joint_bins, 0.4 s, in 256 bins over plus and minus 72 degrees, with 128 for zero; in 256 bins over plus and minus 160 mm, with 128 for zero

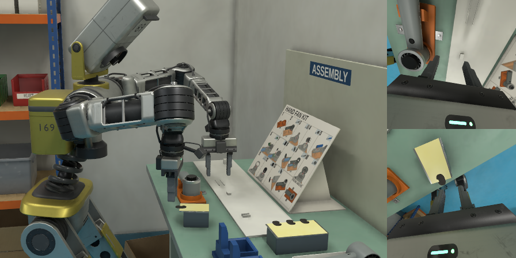R joints 106 31 -113 133 -90 69 -76, 283 -87 96, 0 1 -100, -7 -100 -1, 32. L joints 100 41 -112 108 -87 74 -16, 419 160 87, 0 0 -100, 99 16 0, 56. Torso joints 366. Base. Camera 383 -1438 604, -3 97 -23, 100 3 1

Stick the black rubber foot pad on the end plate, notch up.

128 129 128 128 128 128 128 75 128 128 128 128 128 128 128 131 128 128 128 138
